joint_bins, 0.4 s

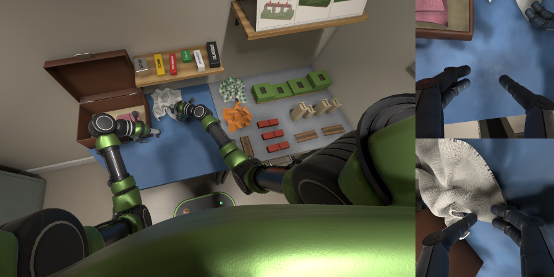R joints -17 10 77 62 -31 113, 631 35 27, 38 38 -84, -59 -60 -54, 21, tips 0 -20 145, 12 17 146, -12 18 146. L joints 8 0 113 53 -106 95, 476 163 116, 15 -17 -97, -6 -98 16, 44, tips 0 31 146, 12 -30 147, -12 -30 146. Torso joints 656. Base. Camera 92 -13 839, 40 -10 -91, -24 -97 0

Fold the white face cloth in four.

138 108 154 125 108 130 60 128 127 128 128 132 128 128 132 128 128 128 128 128 128 128 88 128 128 128 128 128 128 128 128 128 128 128 128 128
